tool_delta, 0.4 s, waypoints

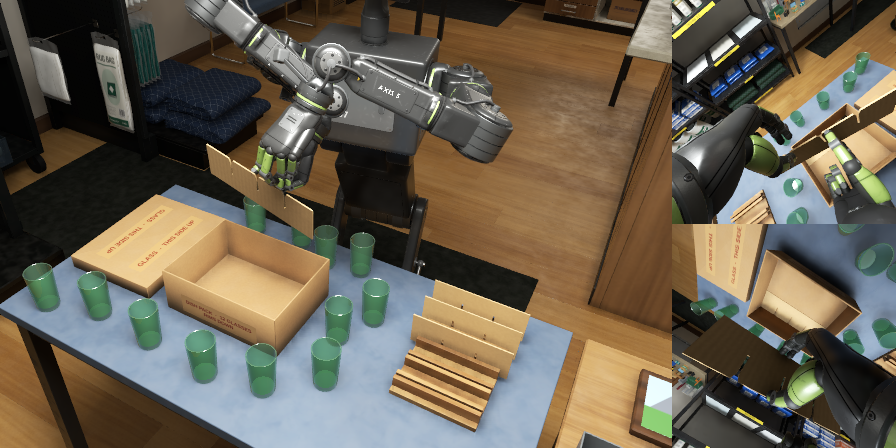R -134 655 1012, -66 15 -74, 0 98 20, 62, tips 15 8 125, 24 84 125, 6 86 125, -10 42 58, -22 40 53. L -87 586 949, -7 98 19, 64 -10 76, 20, tips 15 -29 124, 24 -64 125, 6 -65 125, -10 -40 66, -22 -39 60. Base. Camera 981, 2 60 80, 100 -3 0

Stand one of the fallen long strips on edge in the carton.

R499500498500500500496t500503500i500499500m500498500r500499501l500500500 L500500499500500500499t500500500m500500500l501500500 B500500500
